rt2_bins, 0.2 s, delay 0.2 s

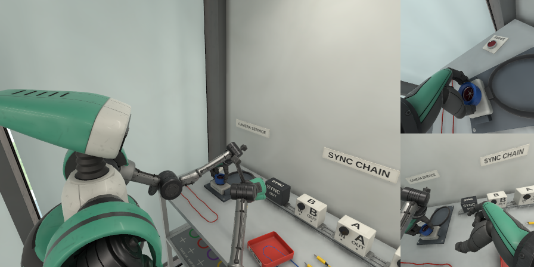R 531 41 200, 10 76 -64, 99 -13 0, 52, tips 15 1 125, 15 92 125, 6 43 74, -10 40 66, -21 39 60. L 573 312 80, 0 -1 -100, 31 -95 1, 50, tips 12 -12 124, 24 -77 125, 5 -77 125, -10 -43 56, -22 -41 51. Base. Camera 66 -548 714, 40 85 -36, 90 -44 -4

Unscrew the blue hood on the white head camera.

0 128 128 128 128 128 128 117 128 128 128 128 128 128 128 128 128 128 128 128 128 128 128 126 128 127 127 128 129 163 128 128 128 128 128 128 128 128 128 128 128 128 128 128 128 128 128 128
